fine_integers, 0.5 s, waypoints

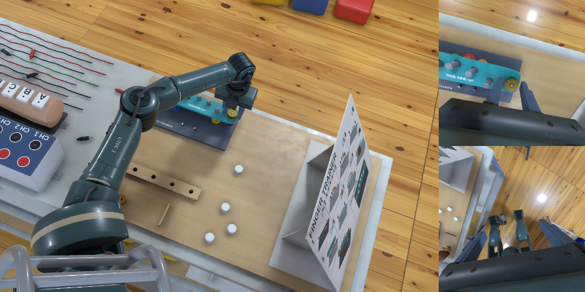R 335 -109 328, 0 0 -100, 0 -100 0, 110. L 501 579 84, 0 1 -100, 78 -63 -1, 35. Base. Camera 150 -115 1217, 21 45 -87, 95 -31 7
33521,-10870,32760,-31405,25,21,11000,50055,57937,8384,-28248,-13518,11,3498,0,0,0

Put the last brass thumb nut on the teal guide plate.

33513,-10884,32762,-31404,26,20,11000,48011,57032,15976,-26417,-17181,207,4199,-3,-10,3
